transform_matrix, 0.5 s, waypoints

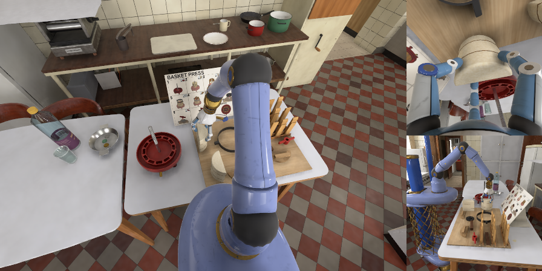R 546 18 116, 1 22 -97, -68 71 16, 63, tips 0 -33 146, 49 28 147, -26 16 146. Base. Head -13 54. Camera 12 135 833, 57 -13 -81, -22 -97 0
matrix: -0.731 -0.682 0.005 0.546 -0.664 0.713 0.224 0.018 -0.156 0.160 -0.975 0.116; gripper: 0.063; thumb: 0.000 -0.033 0.146; index: 0.049 0.028 0.147; middle: -0.026 0.016 0.146
base: 0.000 0.000 0.000
head: -0.225 0.947

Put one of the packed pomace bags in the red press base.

matrix: -0.737 -0.676 0.013 0.538 -0.658 0.721 0.216 0.076 -0.156 0.151 -0.976 0.197; gripper: 0.049; thumb: 0.000 -0.009 0.136; index: 0.013 0.009 0.139; middle: 0.005 -0.003 0.127
